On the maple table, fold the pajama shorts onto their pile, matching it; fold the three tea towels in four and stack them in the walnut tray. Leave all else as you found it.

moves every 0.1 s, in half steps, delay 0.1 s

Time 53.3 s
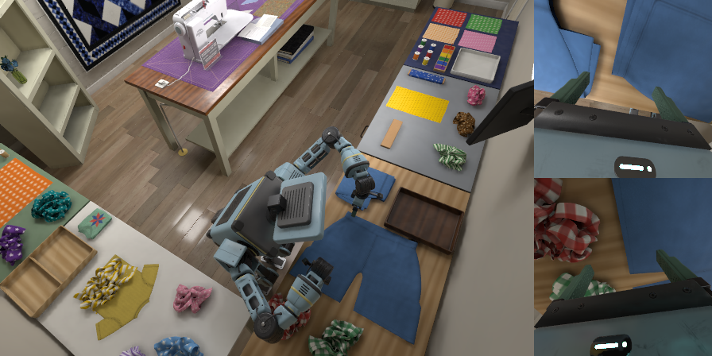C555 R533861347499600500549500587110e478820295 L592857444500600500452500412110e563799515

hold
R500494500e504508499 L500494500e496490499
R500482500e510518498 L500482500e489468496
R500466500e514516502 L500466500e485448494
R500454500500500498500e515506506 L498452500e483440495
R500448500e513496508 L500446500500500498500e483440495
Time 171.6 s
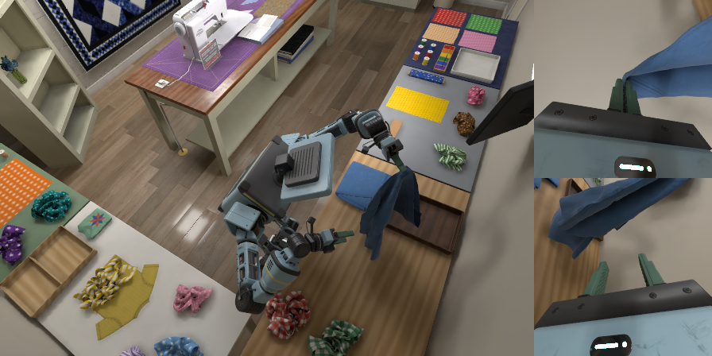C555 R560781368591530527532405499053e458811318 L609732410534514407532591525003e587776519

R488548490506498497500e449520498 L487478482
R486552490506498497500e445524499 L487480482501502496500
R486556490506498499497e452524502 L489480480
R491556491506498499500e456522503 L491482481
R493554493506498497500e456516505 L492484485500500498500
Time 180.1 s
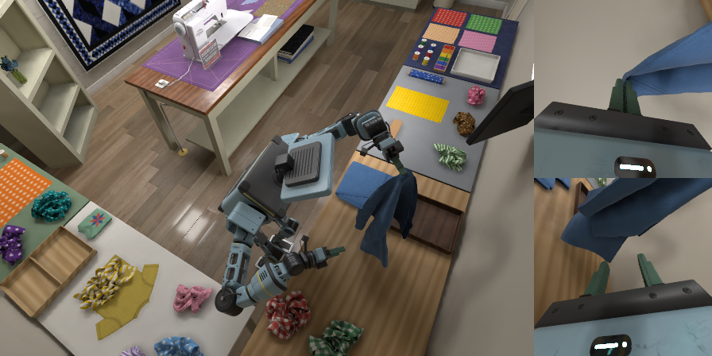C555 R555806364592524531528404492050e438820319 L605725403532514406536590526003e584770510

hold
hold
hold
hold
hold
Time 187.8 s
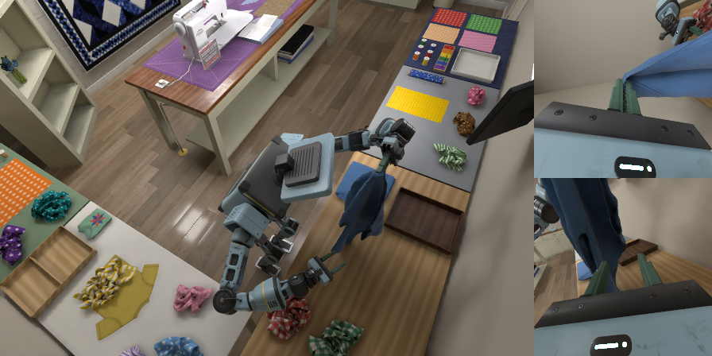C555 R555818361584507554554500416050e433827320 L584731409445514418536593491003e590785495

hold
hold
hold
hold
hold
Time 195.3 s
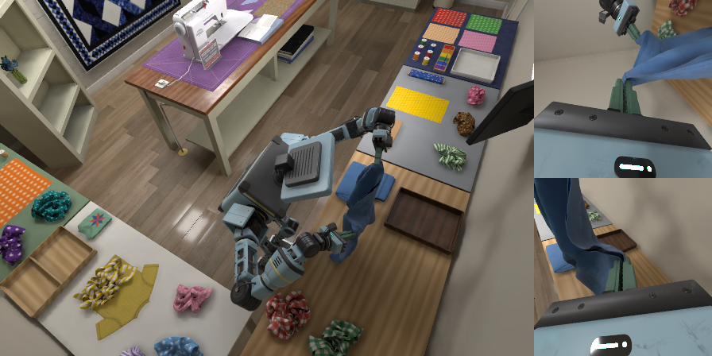C555 R564780372585541533548466419003e459795320 L590746430476530408536591521003e593792525

R481460495481498507500 L508524523510490498500e493500532
R483460495481498507500 L510526523510490498500e491498534
R483460497481496507500 L508524523510490498500e494500525
R485460494483496507500 L510524523510490498500e495502521
R485462494485496506500 L509524521510490496500e494502523
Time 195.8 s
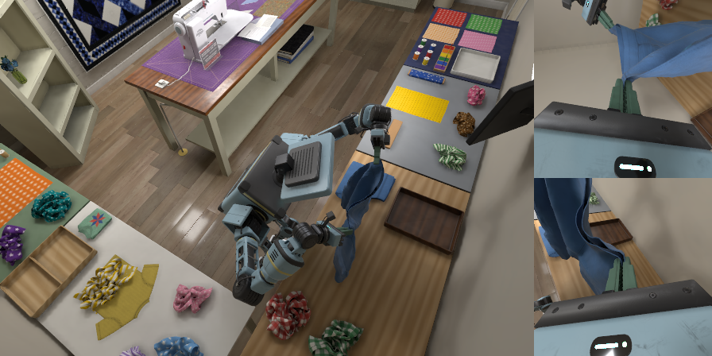C555 R560771372581551528552457427003e461789323 L592752435484538409535588531003e592792532

R485466496485496506500 L507522519510492498500
R488468498485496506500e520480511 L505520519508492499500
R489470498486498504500e522484511 L507518517508494499500
R491476497488498504500e518488509 L506516513506494497500
R491482497492498503500e515490508 L504512510504494497500
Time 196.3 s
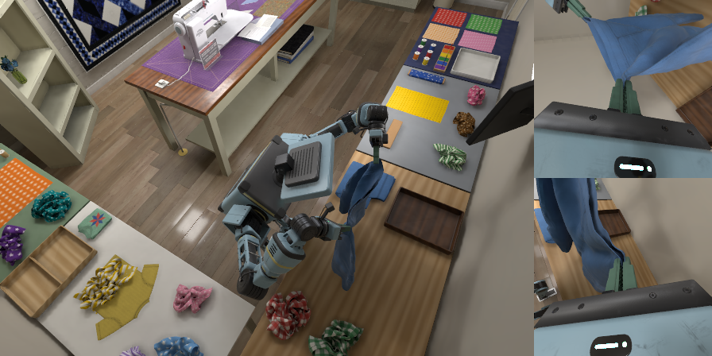C555 R557762371577559523557451435003e466782326 L594758440491545411534585540003e590793537

R494486499494498503500e513496504 L501506508504496499500
R498492498e512500502 L501504506
R500496498
hold
hold
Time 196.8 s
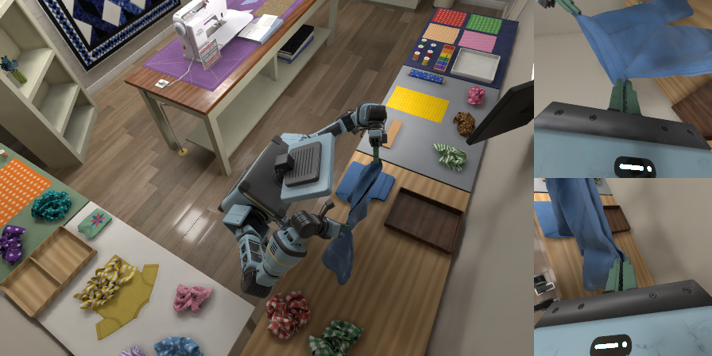C555 R556760370576562522559450437003e469781327 L595759442494547412534584542003e590793539

hold
L500500500
hold
hold
hold
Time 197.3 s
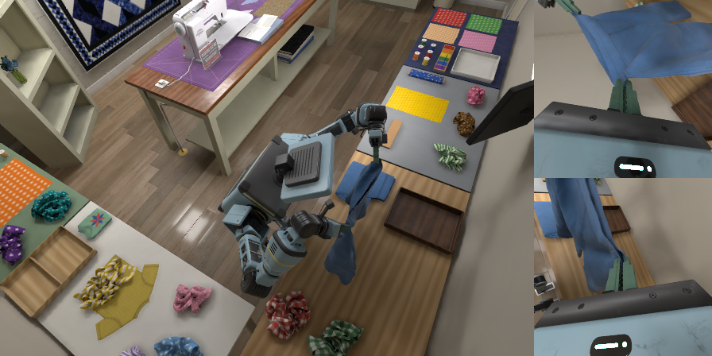C555 R556760370576561522559449437003e469781327 L595759442493547412534584542003e590793539

hold
hold
hold
hold
hold
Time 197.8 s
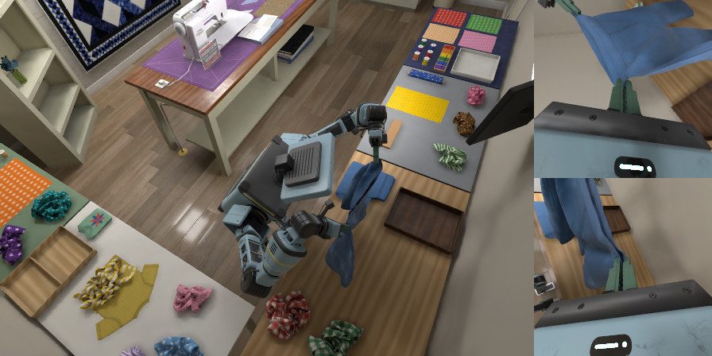C555 R556760370576561522559449437003e469781327 L595759442493547412534584542003e590793539

hold
hold
hold
hold
hold
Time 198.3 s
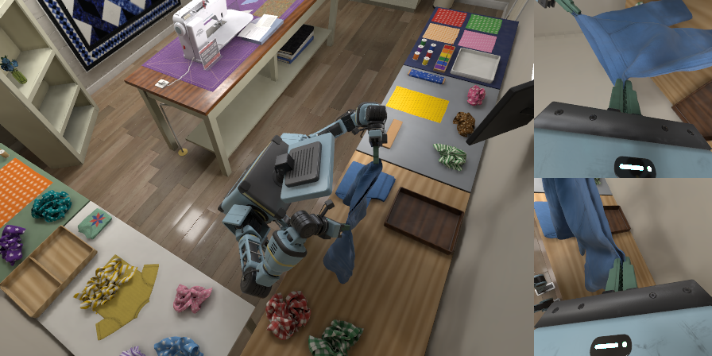C555 R556760370576561522559449437003e469781327 L595759442493547412534584542003e590793539

hold
hold
hold
hold
B498500500
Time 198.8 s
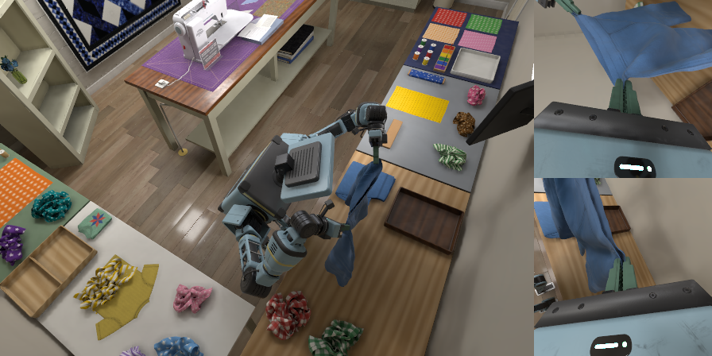C555 R556760370576561522559449437003e469781327 L595759442493547412534584542003e590793539

B490500500
B478499500
B465498500
B454497500
B446497500
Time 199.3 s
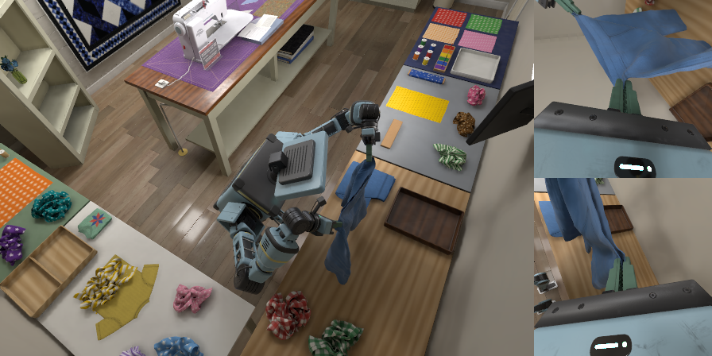C555 R544760376576562522559450437003e456781333 L583760448493547412534584542003e578793545

B440497501
B437497501
B436497500
B437497500
B440497500
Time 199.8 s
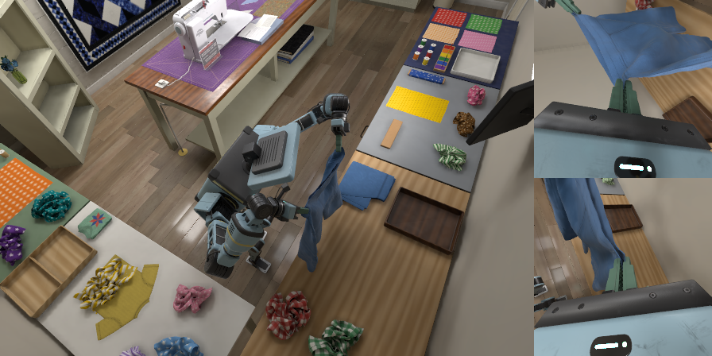C555 R513759392576561522559449437003e426781348 L552759463494547412534584542003e547793560

B446497500
B455498500
B465499500
B476499500
B489499500
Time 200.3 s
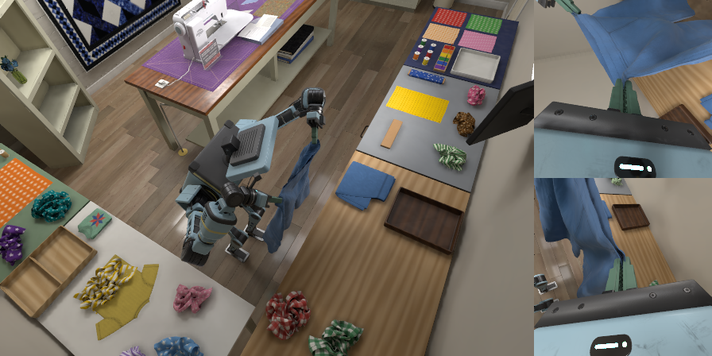C555 R492759402576561522559449437003e406781359 L531759474494547412534584542003e527793570

hold
hold
hold
hold
hold
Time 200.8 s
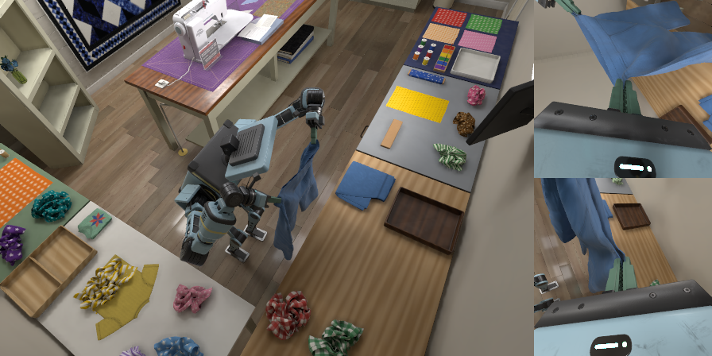C555 R493760402576562522559450437003e406781359 L532760473493547412534584542003e527793570

R498498500
hold
hold
hold
hold
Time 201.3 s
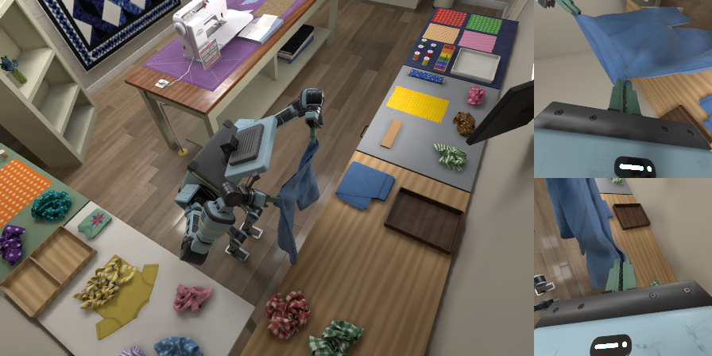C555 R492759402576561522559449437003e406781359 L532759473494547412534584542003e527793571

R500508500498500502500 L500506500
R500518500 L500516500502500500500
R498530500497500507500 L498530502
R496542499493500509500 L498544502504502497500
R496556499492500513500 L498558502506502497500
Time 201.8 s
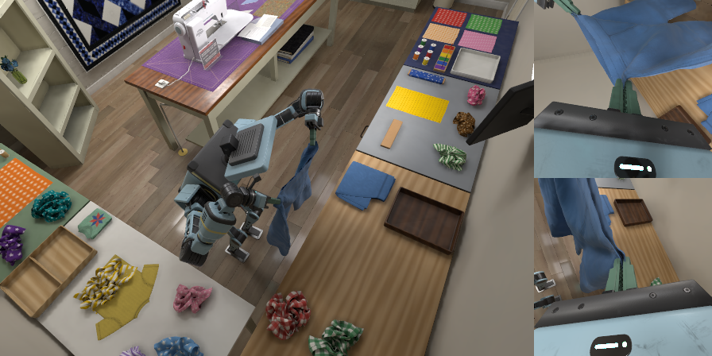C555 R492764402574565521561450438003e406782358 L531764473494548412534584543003e527795572

R498568498492500515500 L499566504506502497500
R498576498490498516500 L497574505506502497500e493532532
R496580499491498518500 L497580505506502497500e490532536
R494584499491500520500 L496584503506502497500e489532534
R494586499491500520500 L498588502508502499500
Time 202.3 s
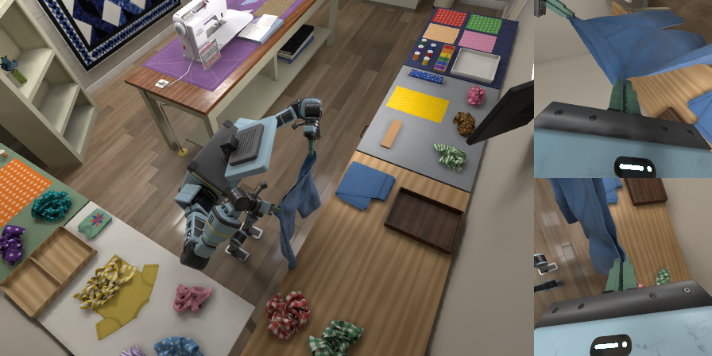C555 R491784402563576515568455442003e406787356 L531784474494552415537580546003e525804579

R496588499491498518500 L499588504508502499500
R496586499491498518500e501518494 L499586504506502497500
R496580499493498517500 L498580502506502497500
R494574499492498515500 L498576502506502499500
R496574499494498515500 L500576502506502499500
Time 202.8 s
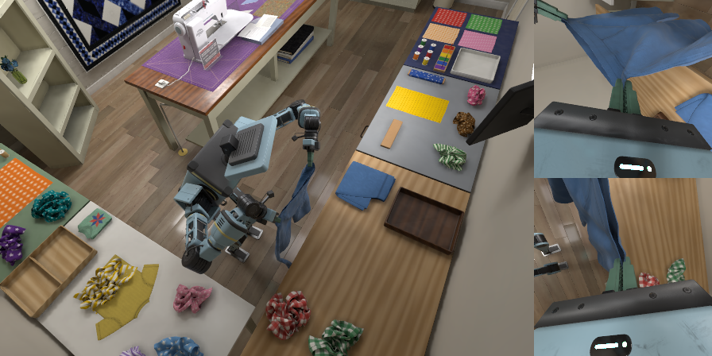C555 R490809401548587509576463447003e407793354 L530809475493557418540577550003e522814587

R500576498496500515500 L502576502506502501500e490516516
R502578498496500515500 L504580499506504501500
R503582495496498515500 L506584499506504501500
R505588495497498517500e518526499 L506588499506504501500
R507590495497498517500e520524501 L508590497506502501500
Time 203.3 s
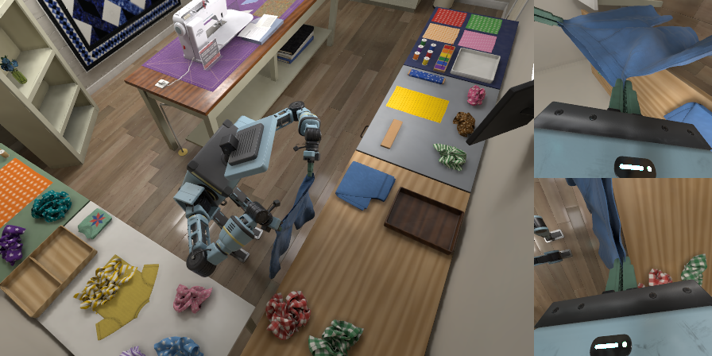C555 R490829401537593506581472449003e409799353 L531829474490561422541574553003e521818589

R509590493497498517500e520524501 L510590496509502503500
R509586493498498514500 L510588496509504503500
R507584493498500514500 L510584496507504503500e503518493
R507580495498500514500 L510580496507504503500
R509572494498498512500 L510572498
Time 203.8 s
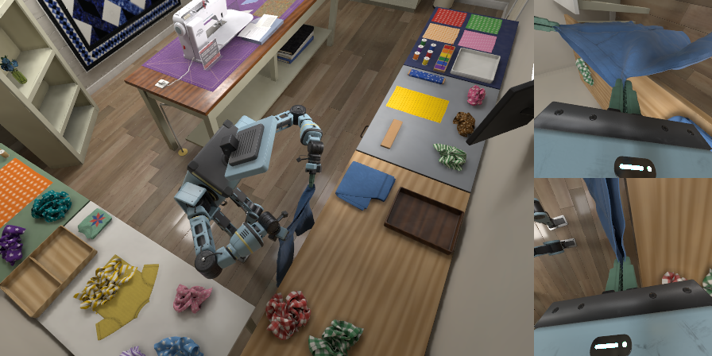C555 R493855399521598505585484450003e417808354 L534855473485566426541572556003e521826588

R509566494498498511500 L508568497504502501500
R507554495498500511500 L508556497504502501500
R505546495497500509500 L506546499504502501500
R504532497499498506500 L506530499504502501500
R502520498 L504518499
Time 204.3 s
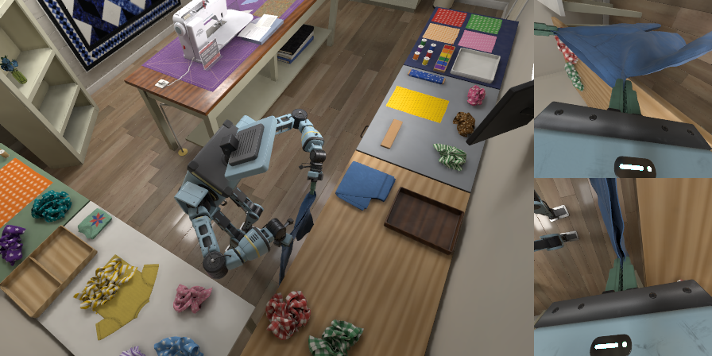C555 R495869398513599503587490451003e421813355 L536869472483568429541571558003e522831585

L502508500
hold
hold
hold
L500500502
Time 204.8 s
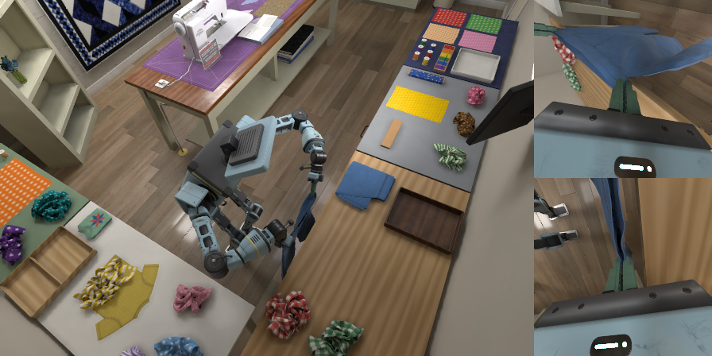C555 R495870397512599504587491452003e422814355 L536870472482569429541570558003e522832584

hold
hold
hold
hold
hold
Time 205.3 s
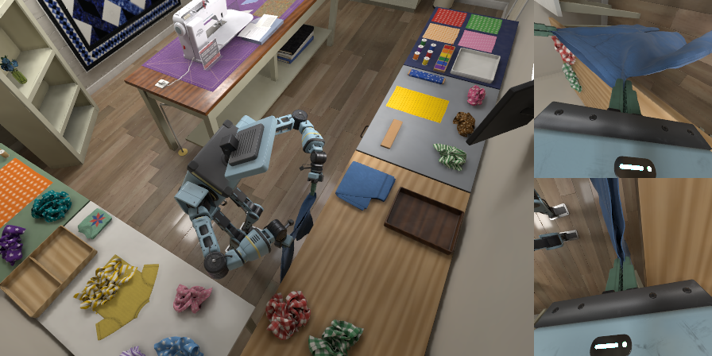C555 R495870397512599504587491452003e422814355 L536870472482569429541570558003e522832585

hold
hold
hold
hold
hold
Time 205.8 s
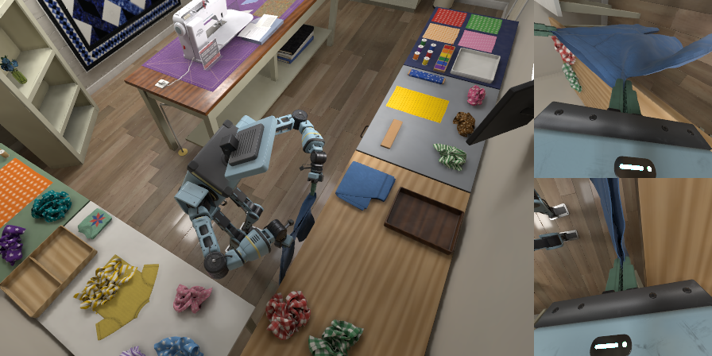C555 R495870397512599504587491452003e422814355 L536870472482569429541570558003e522832585

hold
hold
hold
hold
hold
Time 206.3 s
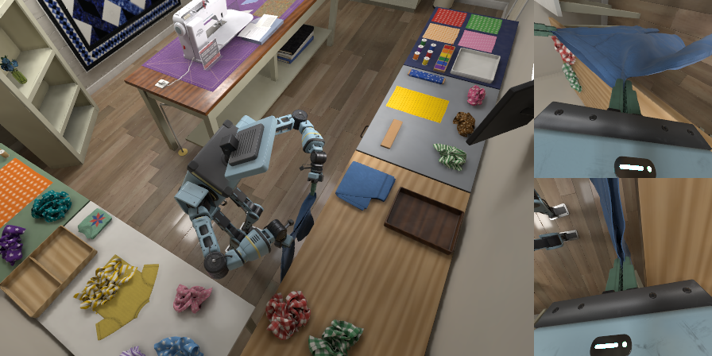C555 R495870397512599504587491452003e422814355 L536870472482569429541570558003e522832585

hold
hold
hold
hold
hold
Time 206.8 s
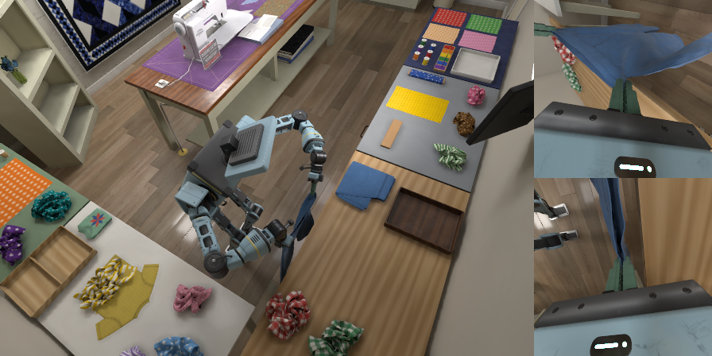C555 R495870397512599504587491452003e422814355 L536870472482569429541570558003e522832585

hold
hold
hold
hold
hold
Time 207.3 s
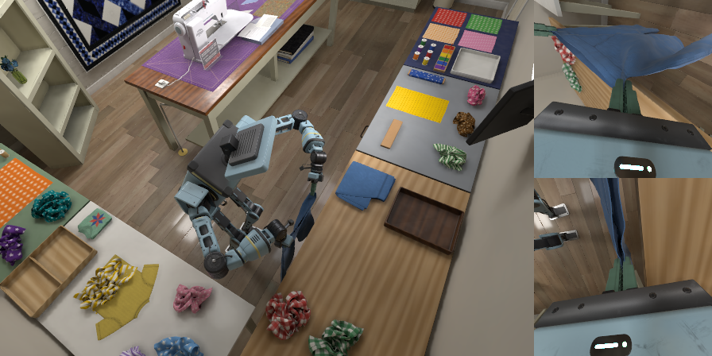C555 R495870397512599504587491452003e422814355 L536870472482569429541570558003e522832585

hold
hold
R504502497 L506500497
R511504492500500502500 L511502494
R520506487501502504500 L520506489502500502500
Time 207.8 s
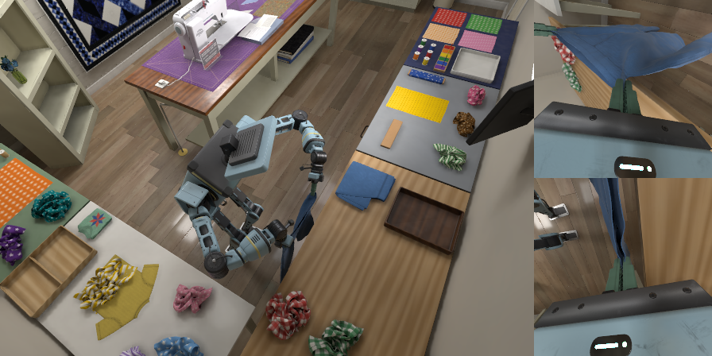C555 R496871397512599504587491452003e422815355 L537871471482569429541570558003e523832584

R528508483 L530508483503500504500
R535512480501500504500 L539510480503498504500e517504465
R541514477503500504500 L545510477503498504500e518504461
R543514475503500504500 L549512474503500504500e517508457
R543516475503500504500 L549514474503500504500e517510455
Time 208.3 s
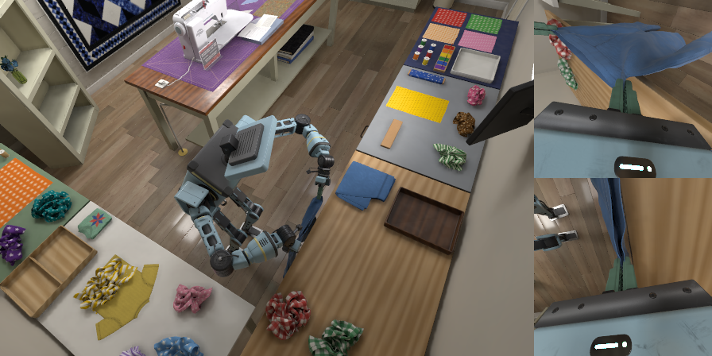C555 R504874392509599506587495451003e427816358 L546873466480569431539570559003e526834577

R544514473501500504500 L549512474503500504500e515508455
R543514475501502504500 L545512475503500504500e515508453
R537510478501502504500 L541510477e511506458
R529510481501500504500 L536510482502498502500
R522506486500500502500 L524506488
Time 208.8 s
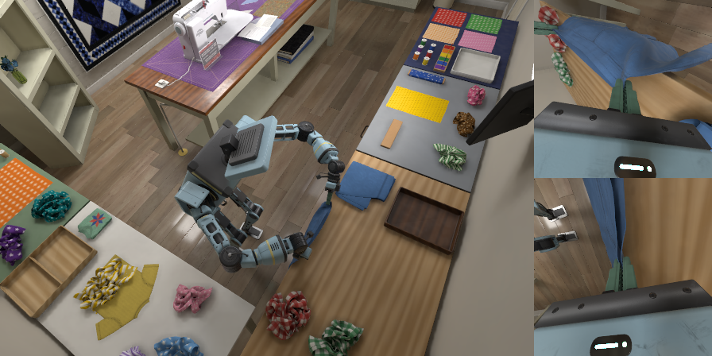C555 R516878385505600508587500450003e438819364 L559877459477570432537571561003e530837562

R515506492 L515504492500498502500
L510500496
R502498498
hold
hold
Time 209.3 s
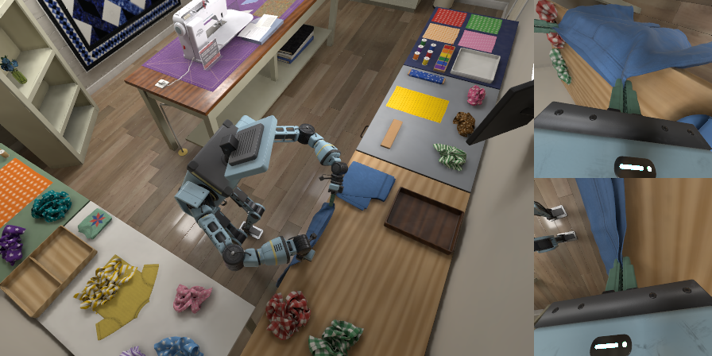C555 R518878384505600508587500450003e439819365 L561877458477570432535571561003e531837560

hold
B503500500
B513500500
B527500500
B540500500
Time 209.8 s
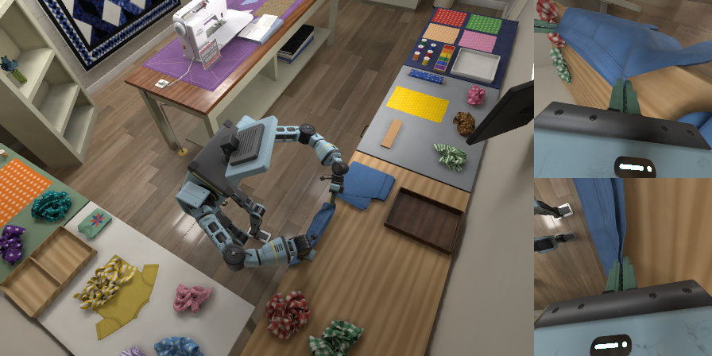C555 R522878382505600507587499450003e444819362 L565877456477570432536571561003e536837557

B551500500
B558500500
B561500500
B561500500
B557500500
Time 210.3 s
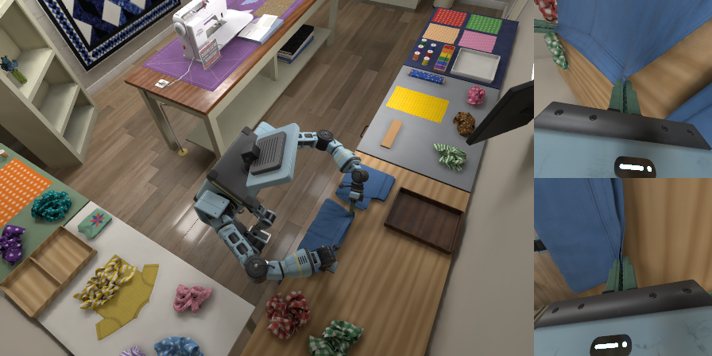C555 R549878366505600508587500450003e471819347 L592877440477570432535571561003e562837542

B550500500
B540500500
B527500500
B513500500
hold
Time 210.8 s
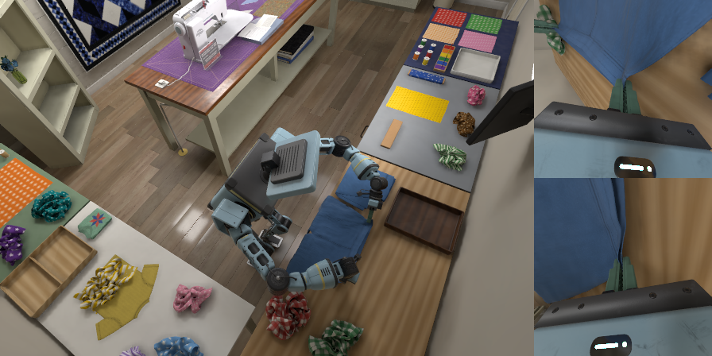C555 R566879357504600508587500450003e487819338 L610878431477570432535571561003e579837533

hold
hold
hold
hold
hold
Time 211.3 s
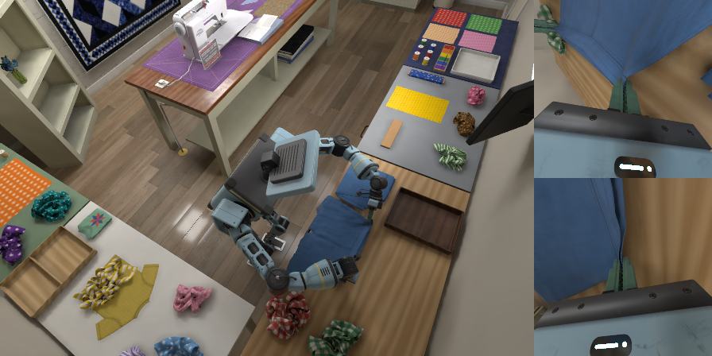C555 R566878357505600508587500450003e487819338 L609877431477570432535571561003e579837533

hold
hold
hold
hold
hold
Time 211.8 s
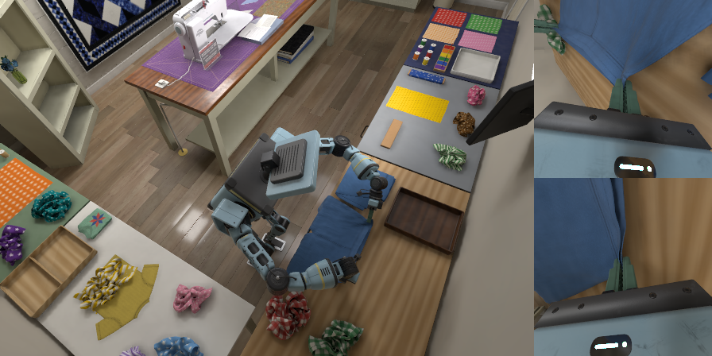C555 R566878357505600508587500450003e487819338 L609877431477570432535571561003e579837533

hold
hold
hold
hold
hold
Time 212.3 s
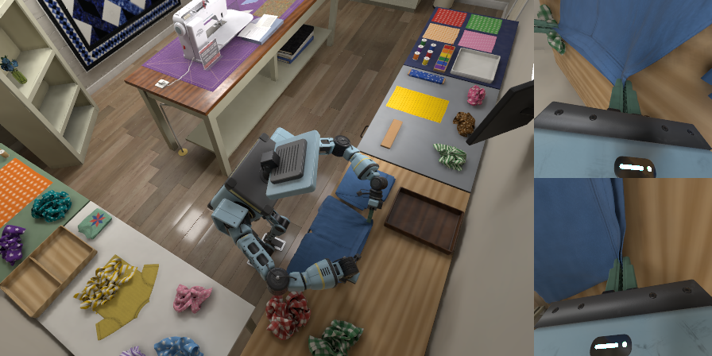C555 R566878357505600508587500450003e487819338 L609877431477570432535571561003e579837533

hold
hold
hold
hold
hold
